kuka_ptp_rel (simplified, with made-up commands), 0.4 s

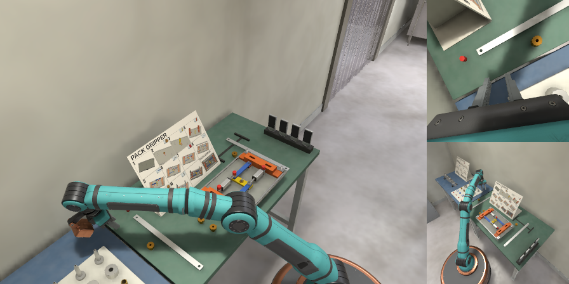R joints -38 38 49 -14 110 -39, 790 501 93, -10 -36 -93, -96 27 0, 31. Base. Camera -21 850 1130, 50 -59 -63, -77 -63 -2

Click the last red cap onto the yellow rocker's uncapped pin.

PTP_REL {A1 4.77, A2 0.38, A3 -0.36, A4 -1.72, A5 -1.52, A6 -5.17}
GRIP(34.4)
